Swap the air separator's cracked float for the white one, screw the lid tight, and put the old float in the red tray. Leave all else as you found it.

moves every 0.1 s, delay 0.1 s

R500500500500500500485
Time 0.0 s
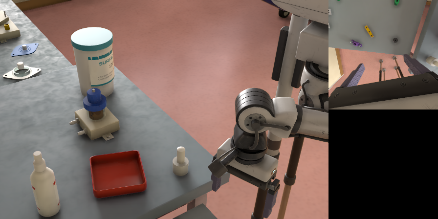C537 R544681407501600500420501560110e632642408

R497500504500501500500
R492500509500503501500
R484500519500506501500
R476500530500509501500
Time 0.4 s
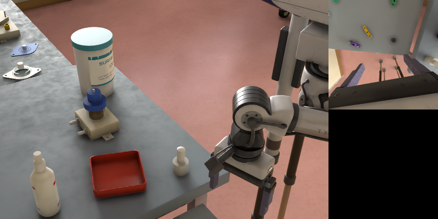C537 R541681411500600500422500563110e629641407

R469501539500512500500
R465501543500514500500
R463501545501514500500
R463500545501514500500
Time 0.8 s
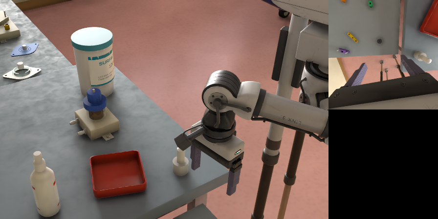C537 R527681427500600500435500576095e613640405

R463500545500514500500e451493505
R463500546500515500500e451493508
R464500546500515501500e450495511
R464501545501514501500e450498513
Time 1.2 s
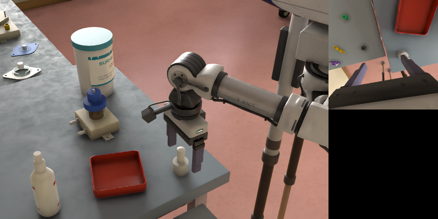C537 R511682446500600500453500588095e592637408

R463501545500514500500
R463501545500514500500
R463500545500514501500
R464500545501514501500
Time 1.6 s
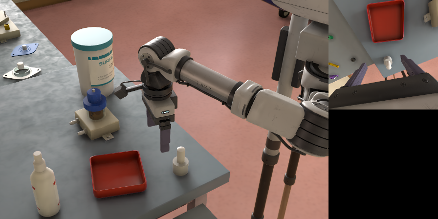C537 R495682464501600500471500596095e570637415

R463500545500514501500
R463501545500514500500
R463501545500515500500
R463501545500515501500
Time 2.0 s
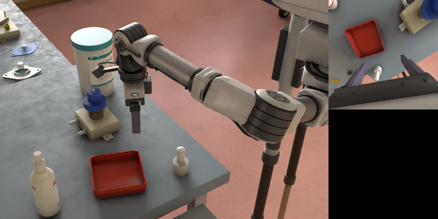C537 R480682482501600500491500600095e551638429

R463500545500514501500
R464501545500514501500
R463501545501514501500
R463501544500514501500
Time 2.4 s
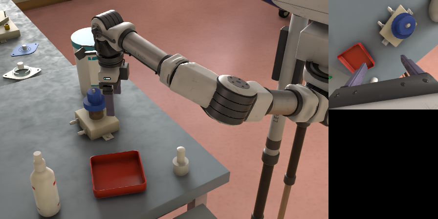C537 R464682501500600500512500599095e535641447

R464500542500513501500
R467501539500513501500
R474501531500510500500
R482501521500507500500
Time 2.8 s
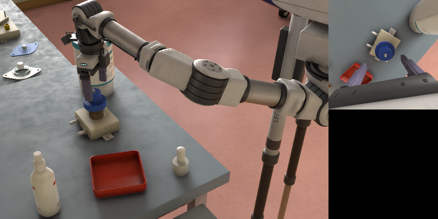C537 R451682517501600500530500596095e525644470

R489500512500504501500
R494500505500502501500
R497500502
hold
